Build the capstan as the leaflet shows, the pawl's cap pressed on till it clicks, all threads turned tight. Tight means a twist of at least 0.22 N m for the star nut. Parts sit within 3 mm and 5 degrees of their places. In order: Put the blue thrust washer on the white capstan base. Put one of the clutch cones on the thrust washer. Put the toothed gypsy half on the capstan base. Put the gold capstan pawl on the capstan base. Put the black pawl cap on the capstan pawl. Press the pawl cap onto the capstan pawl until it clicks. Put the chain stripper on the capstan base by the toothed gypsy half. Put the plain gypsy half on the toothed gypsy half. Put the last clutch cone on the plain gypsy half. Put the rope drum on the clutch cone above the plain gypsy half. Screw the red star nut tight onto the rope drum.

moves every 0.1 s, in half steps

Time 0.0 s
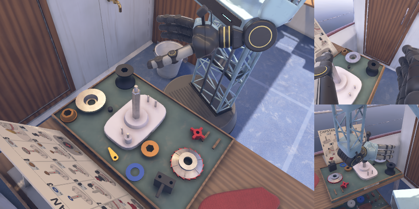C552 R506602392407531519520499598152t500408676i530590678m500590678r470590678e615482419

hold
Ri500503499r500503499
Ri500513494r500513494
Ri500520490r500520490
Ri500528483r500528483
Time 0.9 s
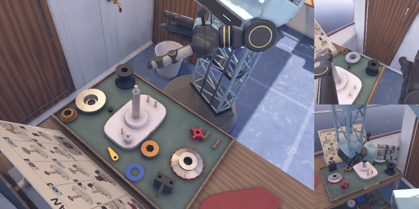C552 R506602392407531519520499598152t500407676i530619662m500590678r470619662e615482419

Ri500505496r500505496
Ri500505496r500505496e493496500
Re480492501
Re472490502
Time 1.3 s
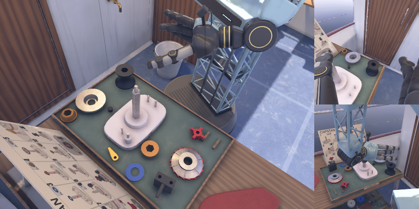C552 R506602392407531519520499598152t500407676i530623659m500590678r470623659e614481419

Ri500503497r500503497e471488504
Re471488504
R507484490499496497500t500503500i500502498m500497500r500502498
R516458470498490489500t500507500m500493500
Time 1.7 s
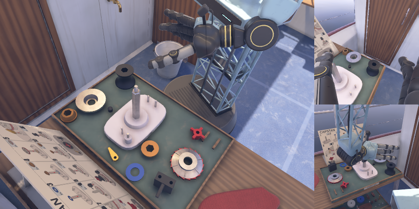C552 R507600391407532517518498598152t500409676i530622659m500588678r470622659e608478421

R527434450497484483500t500510500m500491500
R531420441498480479500t500510499m500490499
R525434449499482484500t500509499m500490499
R514464473t500508500m500490500
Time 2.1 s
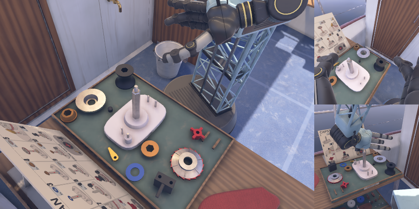C552 R512587380410544506506498600130t500421676i530622659m500575678r470622659e601465440

Rt500507500m500490500
R499502497500500500500t500507500m500489500
Rt500507500m500489500
Rt500507500m500489500
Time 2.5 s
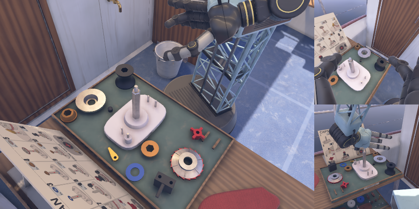C552 R512587380410544506506498600109t500429676i530622659m500562678r470622659e600464441

Rt500508499m500489500
Rt500508499m500488500
Rt500509500m500489499
Rt500509500m500495500
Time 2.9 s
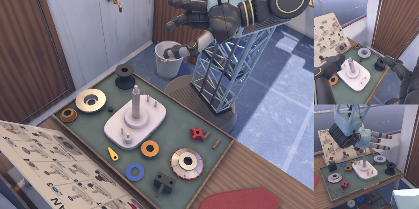C552 R512587380410544506506498600087t500438676i530622659m500548677r470622659e600464441

R498500496500498500500t500509500m500496499
R496502488498496499500t500509500
R493502478498494499500t500509500
R492504470497492501500t500501500m500495499
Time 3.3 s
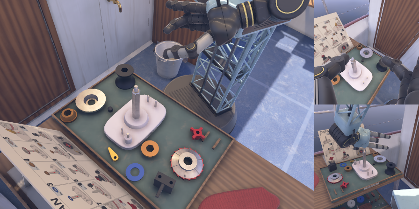C552 R511587377410544503503499600074t500448676i530622659m500546677r470622659e600465440

R490504462496488499500t500501500m500499500e490502490
R487504455494486498500t500502500e484502491
R486506447495484497500m500498500e482502490
R488508440495480497500t500509499i500499500m500488498r500499500e485506487
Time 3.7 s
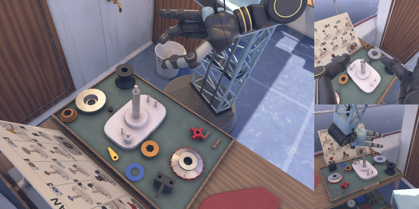C552 R509588366411545493493502600070t500449676i530622660m500543677r470622660e598466438

R489510434495478497500t500502500i500503497m500501500r500503497e483504486
R487510430493476495500t500501499i500505496m500505501r500505496e481506485
R488512426495476494500t500499499i500503497r500503497e477506484
R490514423495472494500t500500499i500504496m500503500r500504496e474506485
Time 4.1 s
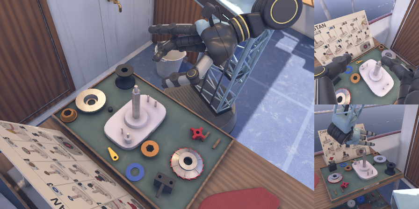C552 R507591351415547477477506597070t500452675i530622659m500545677r470622659e594467434

R491514421496472492500e472508484
R494518421497470491500e471508482
R497520420497470491500e468508483
R499522424500468490500e464508482
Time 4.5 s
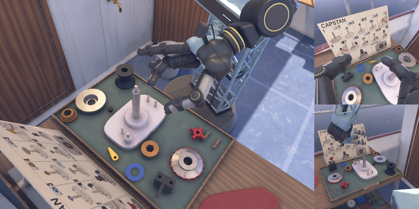C552 R506595335424551460459509591069t500452675i530625657m500545677r470625657e588469430

R499524427501468488500e461510486
R502526433502468487500e460510484
R501528438503468488500e457510485
R503528446506468487500
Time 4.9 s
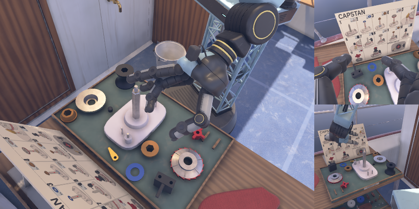C552 R506600321438558447441511580069t500452675i530625657m500545677r470625657e581472426

R501530452507470486500
R501532460509472487500
R501532467511472488500e449512489
R497532476512474489500e450512492
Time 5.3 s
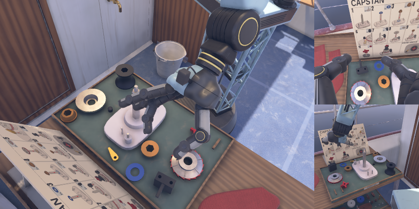C552 R507607312454567441428510568069t500452675i530625657m500545677r470625657e572474423

R494532484512474489500e447512495
R491532492513476487500
R488530499515478489500
R485528504516480491500
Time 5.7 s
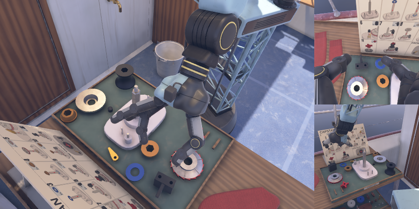C552 R505614311468575443419509557069t500452675i530625657m500545677r470625657e562477421

R482528509517482492500
R479526512516484494500
R477522516515486496500e457510502
R476520520515488496500e456510504
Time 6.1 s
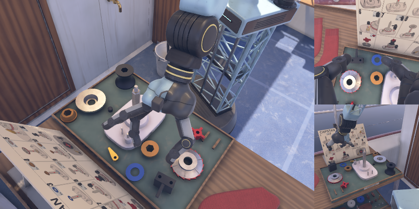C552 R501619314476582448413506549069t500452675i530625657m500545677r470625657e554479421

R473520522515490496500e459510503
R473518522515490496500e463510504
R475514522514492497500e468508505
R476510520513494499500e472506505
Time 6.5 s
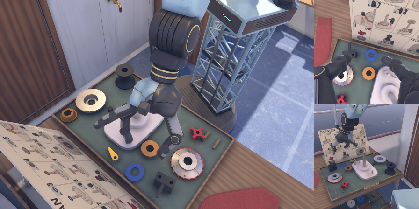C552 R496623318481588456410503544069t500452675i530625657m500545677r470625657e546481422

R480510518510494500500
R480508515507496500500
R485508514507496500500
R488504511
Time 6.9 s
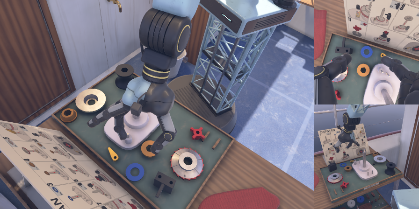C552 R492625321482590461409500541069t500452675i530625657m500545677r470625657e543482422

R493504507503498499500e488502504
R495502504e491502503
Re497502501
hold
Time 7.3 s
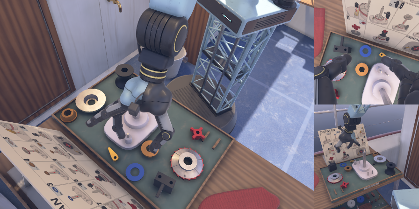C552 R491625322483590461409500541069t500452675i530625657m500545677r470625657e541482422

hold
hold
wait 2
Rt500495502m500505502
Rt500482505m500518504
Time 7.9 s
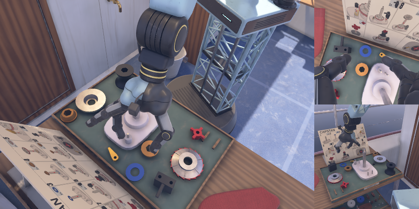C552 R491625322483590461409500541075t500450676i530625657m500548678r470625657e541482422

Rt500470505m500528504
Rt500463500m500536500
Rt500472497m500524498
Rt500485497m500517497
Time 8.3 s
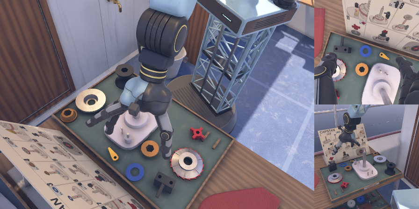C552 R491625322483590461409500541148t500413678i530625657m500584680r470625657e541482422

Rt500492498
Rt500494498
Rt500498499m500499500
R501500503506490499500t500503499m500495500
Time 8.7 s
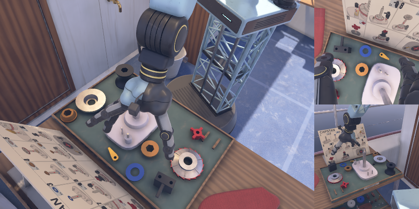C552 R491625322483591461409500541152t500409676i530625657m500589678r470625657e541482422

R501504503509480497500t500507500m500492500
R498504503513472495500t500509500m500491500
R499504502513470495500t500510500m500490500e448518513
R500502500512468496500t500509499m500490499
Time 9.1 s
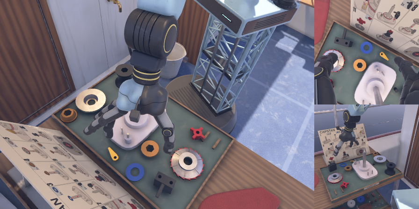C552 R492626323492594467402499522134t500420677i530625657m500577679r470625657e534485424

R499506502512470496500t500508499m500490499
R500504500514470497500t500506499m500490499
R500504500514470497500t500506500m500490500
R503504499514470497500t500507500m500489500
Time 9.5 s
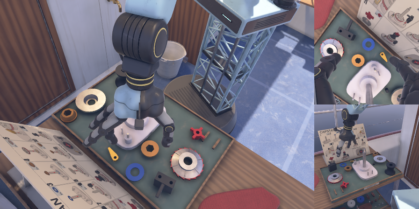C552 R492628323500597476400500500114t500427676i530625657m500564678r470625657e527489424

R499504502514470500500t500508500m500489500
R501504498513470502500t500509500m500489500
R503504499513470502500t500509500m500489500
R502506501513470502500t500509500m500495500
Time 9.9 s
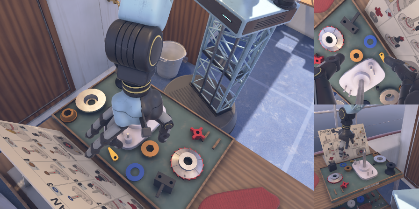C552 R492628323503599486402500479091t500436676i530625657m500551678r470625657e524493421

R502506501515470503500t500509500m500495500
R503506499514470505500t500509500m500495500
R506508502514470505500t500509500
R510530517509480504500t500509500
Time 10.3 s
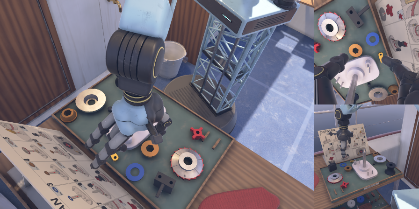C552 R493630324502600496409500459077t500446676i530625657m500546678r470625657e524497417

R520558531503490502500t500502500i500499501m500493500r500499501
R526574540i500500501m500499500r500500501
R528574541500500500500t500502500m500501500
R524564536t500504500
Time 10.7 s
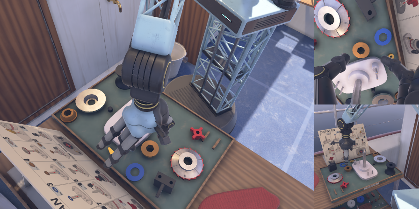C552 R498645331501600497410500457072t500449676i530625657m500544678r470625657e524499416

R520552528
R512532518i500501499r500501499
hold
hold
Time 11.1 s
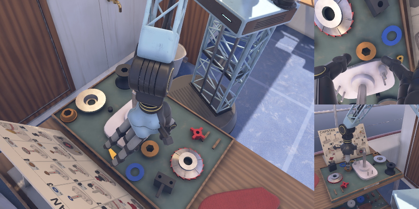C552 R500650334501600497410500457070t500452676i530623658m500545678r470623658e524500414

hold
hold
R503518495
R507536493
R507540493
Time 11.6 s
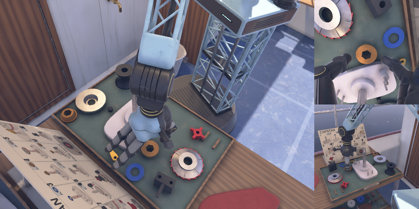C552 R501655333502600497410500457070t500452676i530623658m500545678r470623658e524502412

R503530495
R501520498
R501514498
R501508498
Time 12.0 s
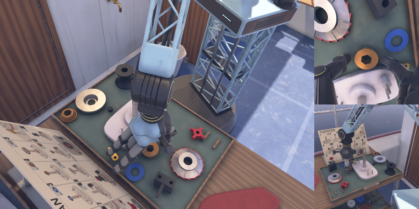C552 R501659333501600497410500457070t500452676i530623658m500545678r470623658e523505410

R500504500
hold
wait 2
Rt500502500m500498500
Rt500505500m500495500
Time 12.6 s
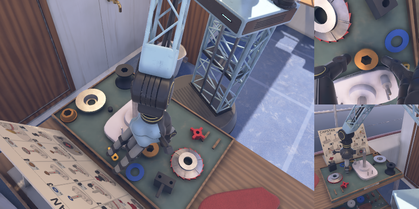C552 R501660333501600497410500457070t500452676i530623658m500545678r470623658e523506410

hold
Rt500505500m500495500
Rt500505500m500495500
Rt500505500m500495500
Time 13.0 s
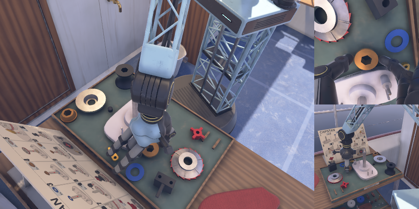C552 R501660333501600497410500457059t500457676i530623658m500539678r470623658e523506410

Rt500505500m500495500
Rt500501500m500495500
Rt500504499i500501499m500495499r500501499
Rt500511497i500498501m500484496r500498501
Rt500519495i500494505m500474492r500494505
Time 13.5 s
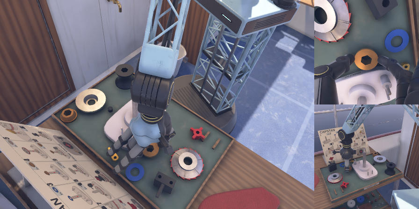C552 R501660333501600497410500457052t500460676i530622660m500536678r470622660e523506410

Rt500520495i500492506m500471491r500492506
R500496500t500521495i500493505m500470491r500493505
R500492500i500495503r500495503
R500484500i500499501r500499501
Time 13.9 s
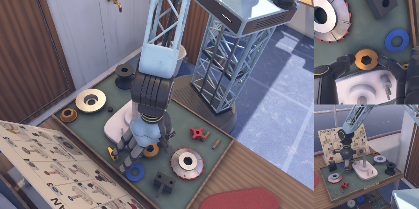C552 R501659333501600497410500457050t500462676i530607671m500535678r470607671e524506410

R502474504500498500500
R515458517500490500500
R530442530500480500500
R541446543500472500500i500500499r500500499e506446545
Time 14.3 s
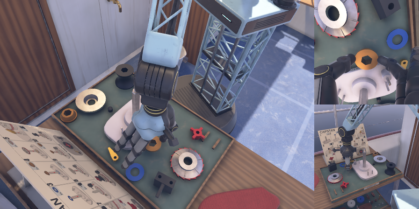C552 R504652336501600497413500451050t500462676i530608670m500535678r470608670e525499414

R545464548500466500500
R547484549501464498500
R549496548501462498500
R549508548501464498500
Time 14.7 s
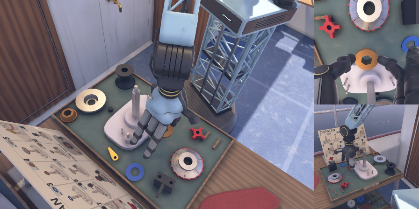C552 R513648345502600497428500431050t500462676i530602674m500535678r470602674e526491422

R547518549500464500500
R544526545500470500500
R539526539501476498500
R525518524
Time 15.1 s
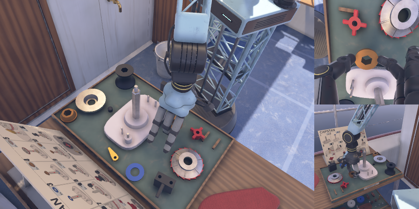C552 R522653355503600498445500417050t500462676i530602674m500535678r470602674e527490423

hold
R502498501500500500500
hold
R500500500
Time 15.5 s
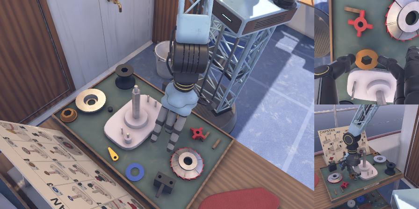C552 R524653356503600498447500416050t500462676i530602674m500535678r470602674e527490423

R500510500502500504500
R501520498503500507500
R503522499503500507500
R502518501
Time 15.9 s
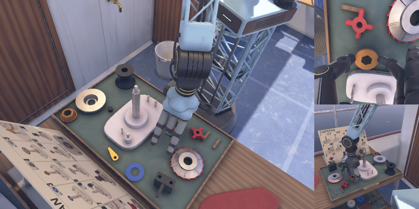C552 R524658355500600500447500416050t500462676i530602674m500535678r470602674e530491419

R498512503
R500508500
R500504500
hold
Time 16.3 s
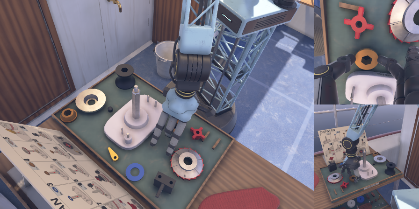C552 R524659356499600500446499416050t500462676i530602674m500535678r470602674e530493417

hold
hold
R500500500t500515496i500505497m500477493r500505497
Rt500505499i500502499m500492498r500502499
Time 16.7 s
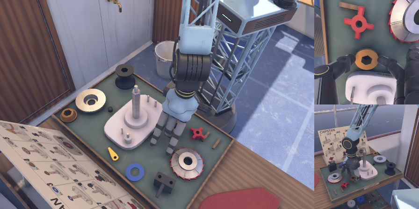C552 R524660356499600500446499416050t500462676i530603673m500536678r470603673e530493417

R500498500t500499500i500500501m500500501r500500501
R500494500i500499501m500501500r500499501
R502490501t500499500
R502486501i500498501m500500499r500498501
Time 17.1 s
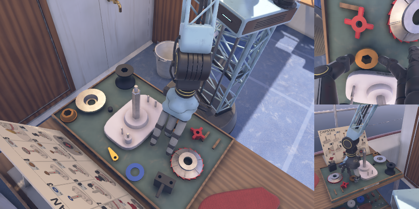C552 R524658356499600500446499416054t500460676i530602674m500538678r470602674e530492418

R499482502t500497500i500504498m500503500r500504498
R496476502t500493500i500510493m500507500r500510493
R491468506t500493500i500517489m500508500r500517489
R490464508t500494500i500515489r500515489
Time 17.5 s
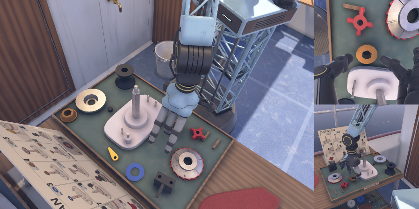C552 R523653356499600500446499416066t500455676i530613666m500544678r470613666e530489421

R491476506i500512490r500512490
Ri500508493r500508493
hold
Ri500503497r500503497
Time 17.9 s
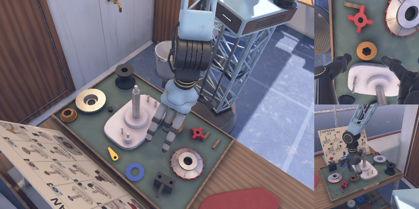C552 R522651357499600500446499416070t500453676i530623658m500545678r470623658e530487423

hold
Rt500493502m500507502
Rt500480505m500521504
Rt500464502i500501500m500533502r500501500
Rt500463498m500532499
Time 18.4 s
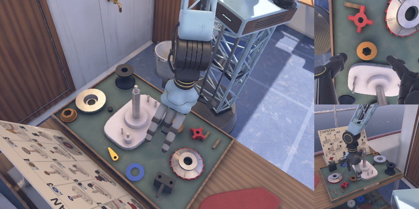C552 R522651357499600500446499416107t500435680i530625656m500565682r470625656e530487423

Rt500473496m500525496
Rt500486497
Rt500494498
Rt500497499
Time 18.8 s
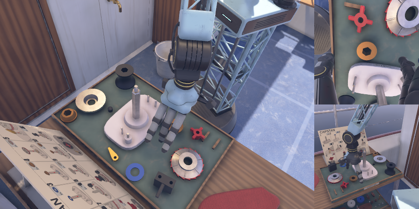C552 R522651357499600500446499416152t500409677i530625657m500590678r470625657e530487423

R497498498t500500499m500498500
R478498480t500504499m500494500
R455500459t500508500m500491500
R434502440t500509500m500490500
